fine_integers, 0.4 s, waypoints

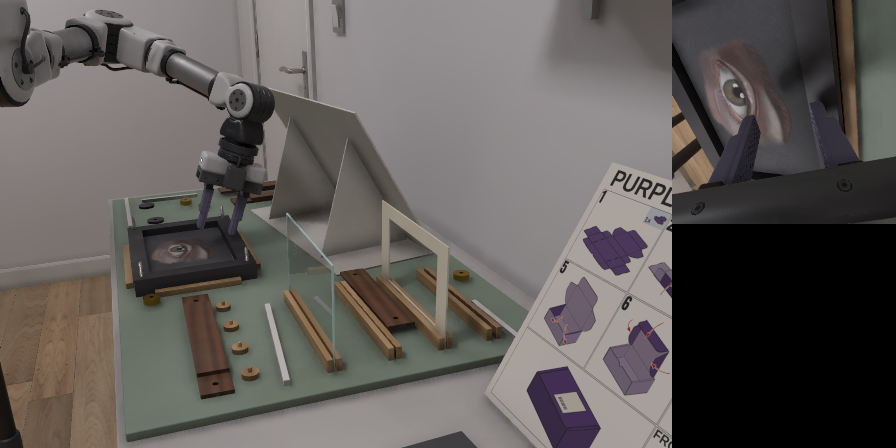R 553 55 69, -34 -1 -94, 94 1 -34, 46. Base. Camera 421 -1123 456, 27 91 -32, 95 -30 -4
55273,5550,6920,-20201,-20468,3618,4628,0,0,0

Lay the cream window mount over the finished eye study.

57190,1864,11189,-20195,-20472,3615,3028,14,-7,0
